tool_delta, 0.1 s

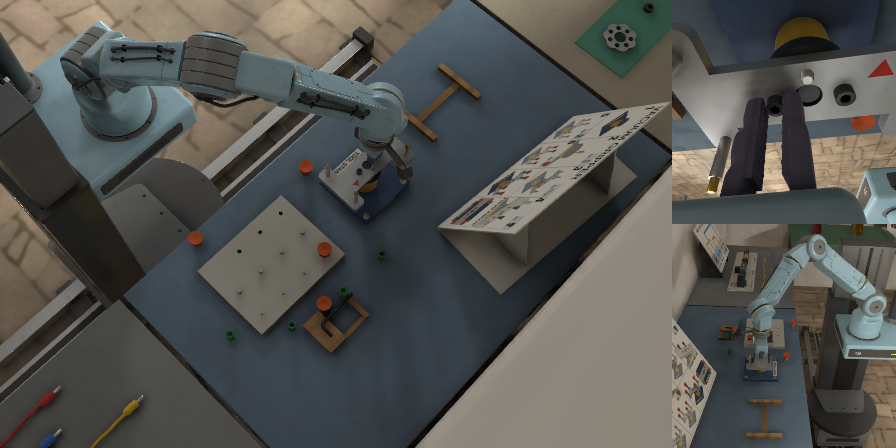R 102 1480 746, 0 100 1, -66 1 -75, 12. Base. Camera 2387, 2 93 37, 100 -2 0

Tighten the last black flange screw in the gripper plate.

R498499501499500552488 B500500500
